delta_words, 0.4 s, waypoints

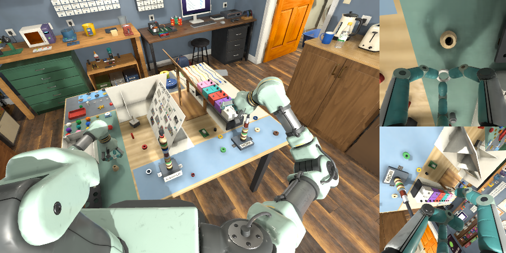R 156 508 624, -36 73 58, -40 -68 61, 51, tips 0 28 102, 31 18 147, -31 17 147. L -479 826 618, 0 100 0, -64 0 -77, 23, tips 0 21 132, 16 -9 132, -17 -10 132. Base. Camera 857, -4 70 71, 100 5 0

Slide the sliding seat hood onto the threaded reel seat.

R left 160 up 1 near 41 ccw 2 open 1t500500500i500500500m500500499 L right 0 close 15t500495498i493503496m506504496 B500500500
